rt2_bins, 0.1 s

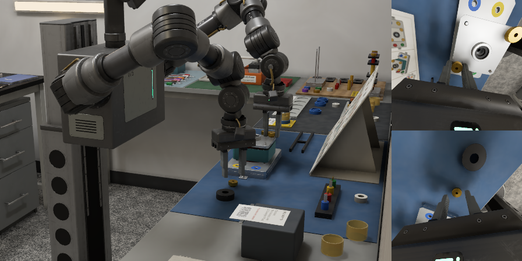R 477 -133 43, 1 0 -100, -75 -66 -1, 39. L 523 102 95, 0 0 -100, -100 0 0, 24. Base. Camera 908 -1486 566, -36 89 -28, 93 37 0

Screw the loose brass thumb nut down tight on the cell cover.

0 128 128 123 128 128 128 166 128 128 128 128 128 128 220 128 128 128
